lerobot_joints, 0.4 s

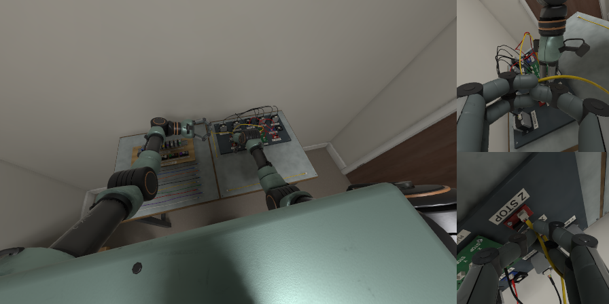R joints 15 -4 69 5 -52 -58, 621 -170 58, 53 14 -84, 44 80 41, 0, tips 0 -4 146, 12 8 147, -12 4 147. L joints 42 -5 34 69 -82 -52, 606 -39 218, 0 -95 -31, -77 20 -61, 0, tips 0 5 129, 12 -3 131, -12 -3 131. Torso joints 889. Base. Camera 120 -15 812, 50 -11 -86, -22 -98 0
{"right_j1.pos": 15.2, "right_j2.pos": -4.4, "right_j3.pos": 69.2, "right_j4.pos": 4.8, "right_j5.pos": -52.0, "right_j6.pos": -57.6, "right_grip.pos": 0, "right_thumb_x.pos": 0.0, "right_thumb_y.pos": -4.1, "right_thumb_z.pos": 145.9, "right_index_x.pos": 11.5, "right_index_y.pos": 8.4, "right_index_z.pos": 147.5, "right_middle_x.pos": -11.5, "right_middle_y.pos": 3.7, "right_middle_z.pos": 147.0, "left_j1.pos": 42.0, "left_j2.pos": -5.1, "left_j3.pos": 33.6, "left_j4.pos": 69.4, "left_j5.pos": -81.6, "left_j6.pos": -52.4, "left_grip.pos": 0, "left_thumb_x.pos": 0.0, "left_thumb_y.pos": 5.1, "left_thumb_z.pos": 129.5, "left_index_x.pos": 11.5, "left_index_y.pos": -3.1, "left_index_z.pos": 130.7, "left_middle_x.pos": -11.5, "left_middle_y.pos": -3.4, "left_middle_z.pos": 130.7, "t1.pos": 888.7, "forward.pos": 0.0, "left.pos": 0.0, "turn_left.pos": 0.0}

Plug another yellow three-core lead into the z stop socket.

{"right_j1.pos": 15.1, "right_j2.pos": -4.0, "right_j3.pos": 67.7, "right_j4.pos": 5.2, "right_j5.pos": -50.7, "right_j6.pos": -57.9, "right_grip.pos": 0, "right_thumb_x.pos": 0.0, "right_thumb_y.pos": 3.9, "right_thumb_z.pos": 141.9, "right_index_x.pos": 11.5, "right_index_y.pos": 0.4, "right_index_z.pos": 144.5, "right_middle_x.pos": -11.5, "right_middle_y.pos": -1.6, "right_middle_z.pos": 144.7, "left_j1.pos": 42.5, "left_j2.pos": -5.1, "left_j3.pos": 32.7, "left_j4.pos": 69.5, "left_j5.pos": -81.4, "left_j6.pos": -52.7, "left_grip.pos": 0, "left_thumb_x.pos": 0.0, "left_thumb_y.pos": -9.3, "left_thumb_z.pos": 118.1, "left_index_x.pos": 11.5, "left_index_y.pos": 9.1, "left_index_z.pos": 122.6, "left_middle_x.pos": -11.5, "left_middle_y.pos": 8.8, "left_middle_z.pos": 122.3, "t1.pos": 888.4, "forward.pos": 0.0, "left.pos": 0.0, "turn_left.pos": 0.0}
